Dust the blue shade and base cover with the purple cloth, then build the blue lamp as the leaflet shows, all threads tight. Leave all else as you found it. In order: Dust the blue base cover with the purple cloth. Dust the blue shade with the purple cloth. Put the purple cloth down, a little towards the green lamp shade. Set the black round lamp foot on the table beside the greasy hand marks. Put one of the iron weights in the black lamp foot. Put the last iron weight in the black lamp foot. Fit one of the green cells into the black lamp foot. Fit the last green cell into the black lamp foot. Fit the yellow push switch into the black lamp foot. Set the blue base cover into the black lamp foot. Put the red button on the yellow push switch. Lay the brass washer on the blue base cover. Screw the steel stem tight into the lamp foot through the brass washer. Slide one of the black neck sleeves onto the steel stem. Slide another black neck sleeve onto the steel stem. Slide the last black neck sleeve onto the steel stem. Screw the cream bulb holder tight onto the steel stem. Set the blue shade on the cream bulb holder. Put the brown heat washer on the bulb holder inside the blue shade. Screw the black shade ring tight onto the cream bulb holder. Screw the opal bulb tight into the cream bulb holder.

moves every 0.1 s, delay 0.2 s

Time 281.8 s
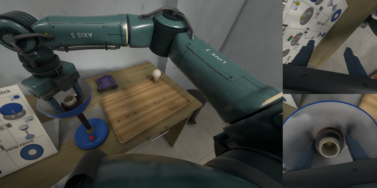C545 R441573312500600500531500595064e514523327 L383555282500600500580500440064e367528213 E478545

R500500500500500500460
R500500500500500500460
R500500500500500500490
R500500500500500500490
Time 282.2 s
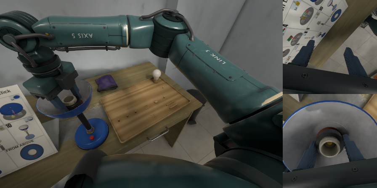C545 R441573312500600500521500598053e515523327 L383555282500600500580500440064e367528213 E478545

R500500500500500500490
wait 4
R500500500500524500500
R500500500500548500500e500491498
R500501500500555500500
R500501500500556500500
R500501500500556500500
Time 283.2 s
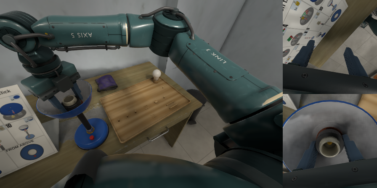C545 R441573312500600500554500584053e515522326 L383555282500600500580500440064e367528213 E478545

R500501500500557500500
R500501500500557500500
R500501500501556501500
R500501501501555501500e501489496
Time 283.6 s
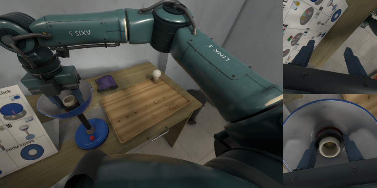C545 R441573312500600500599500514053e514519325 L383556282500600500580500440064e367529213 E478545

R500501501500556501500
R500501501501556501500
R500501501501557501500
R500501501501556501500
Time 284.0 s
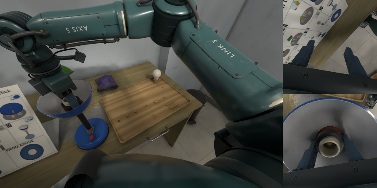C545 R441573312501600500575499434053e514515324 L383555282500600500580500440064e367528214 E478545

R500501501501556501500e501487495
R501501501501557501500
R501501500502556501500
R501501500501556500500
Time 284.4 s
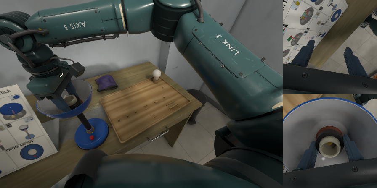C545 R441573312501600499498499400053e514510322 L383555282500600500580500440064e367528213 E478545

R501501500501555500500
R501501500501556500500
R501501500501557500500e497485488
R501501500501556500500
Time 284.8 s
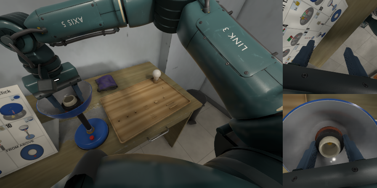C545 R441573312500600500424500436053e514506319 L383556282500600500580500440064e367529213 E478545

R501501500500556500500
R501501500500556500500
R500501500501556500500
R500501500501556500500
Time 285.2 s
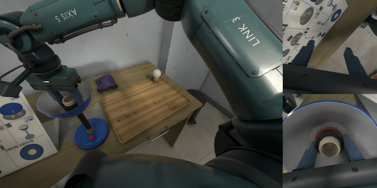C545 R441573312500600500401500516053e514499315 L383555282500600500580500440064e367528213 E478545

R500501500500553501511
R500501500501532501500
hold
R500500500500501500500
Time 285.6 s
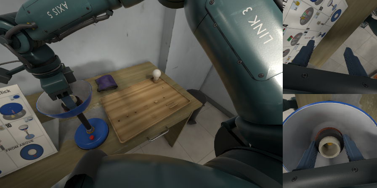C545 R441573312500600500447501585057e512494309 L383555282500600500580500440064e367528214 E478545

hold
hold
R500499500500476500500
R500499500500452500500
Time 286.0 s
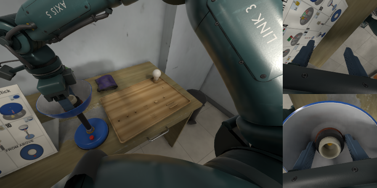C545 R441574312500600500455500589064e512493308 L383555282500600500580500440064e367528213 E478545

R500500500500444499500
R500501500500444499500e502511511
R499500500500444500500
R499500500500444500500
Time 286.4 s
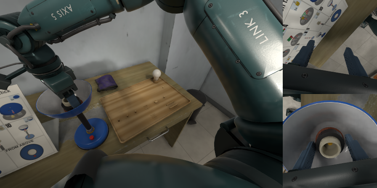C545 R441573312500600500414500550064e513497313 L383555282500600500580500440064e367528213 E478545

R500500500500443499500
R500500500500444500500
R500500500500444500500
R500500500500443500500
